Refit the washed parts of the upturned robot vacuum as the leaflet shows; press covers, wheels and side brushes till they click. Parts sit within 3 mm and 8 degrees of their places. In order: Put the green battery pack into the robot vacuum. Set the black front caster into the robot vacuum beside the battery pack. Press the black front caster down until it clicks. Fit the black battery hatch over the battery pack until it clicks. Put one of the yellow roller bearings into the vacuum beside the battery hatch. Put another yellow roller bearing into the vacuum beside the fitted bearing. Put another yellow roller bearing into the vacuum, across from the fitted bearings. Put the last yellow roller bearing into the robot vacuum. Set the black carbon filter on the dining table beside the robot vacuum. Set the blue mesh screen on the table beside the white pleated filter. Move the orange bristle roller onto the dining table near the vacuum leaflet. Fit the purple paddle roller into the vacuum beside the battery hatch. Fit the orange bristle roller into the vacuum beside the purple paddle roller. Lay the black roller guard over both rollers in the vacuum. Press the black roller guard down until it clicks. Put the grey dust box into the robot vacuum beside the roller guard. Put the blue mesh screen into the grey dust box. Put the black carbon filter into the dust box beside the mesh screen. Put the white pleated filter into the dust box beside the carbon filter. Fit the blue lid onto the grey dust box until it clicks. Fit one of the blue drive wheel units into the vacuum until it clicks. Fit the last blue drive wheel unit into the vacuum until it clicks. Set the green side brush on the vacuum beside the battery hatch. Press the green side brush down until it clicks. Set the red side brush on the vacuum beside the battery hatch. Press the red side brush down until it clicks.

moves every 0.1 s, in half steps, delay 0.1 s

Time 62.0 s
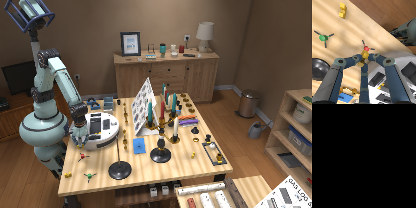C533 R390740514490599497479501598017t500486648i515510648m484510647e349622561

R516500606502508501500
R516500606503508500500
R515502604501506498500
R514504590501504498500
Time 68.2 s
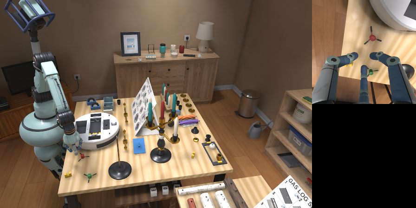C533 R382743495501600504598499482034t500475647i521513647m478513646e345625548

R486504446496564502500
R489508443496564502500
R487512442496564502500
R486520443498564503500
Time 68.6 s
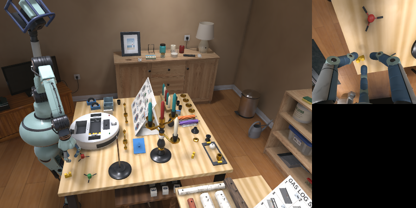C533 R380745483501600501579500438034t500475647i521513647m478513646e344630542

R485530445498562503500
R490540454497554500500
R493544469497542500500
R496538486499524502500
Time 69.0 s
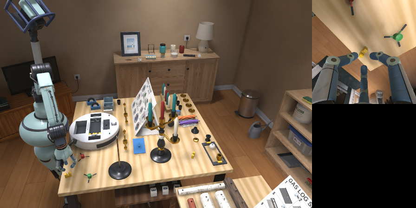C533 R377753473500600500548500412034t500475647i521513647m478513646e346637534

R498526496499510502500
R500512500
hold
R500502500
